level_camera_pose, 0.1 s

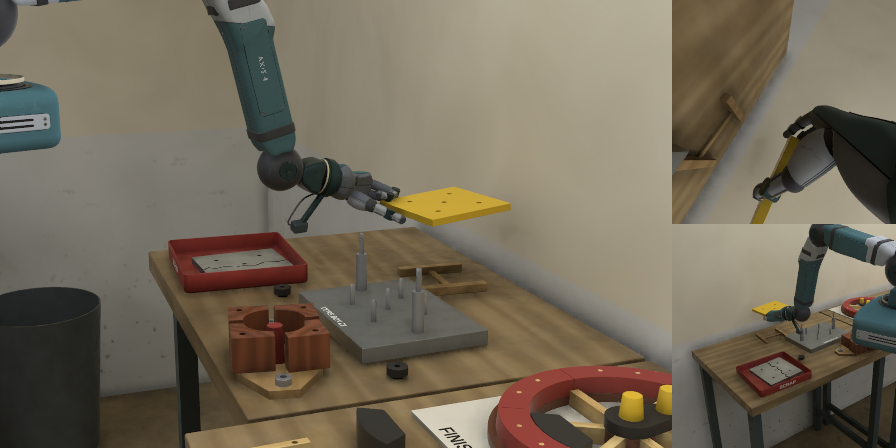R 116 375 1590, 91 37 -21, 23 -2 97, 56, tips 18 -3 125, 16 93 126, 7 44 71. Base. Camera 1361, 0 24 97, 100 0 0
R529594648591537479523498597056t500500500i500500500m500500500 B500500500

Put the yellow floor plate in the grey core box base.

R529592640590536475527497596053t498503500i499499500
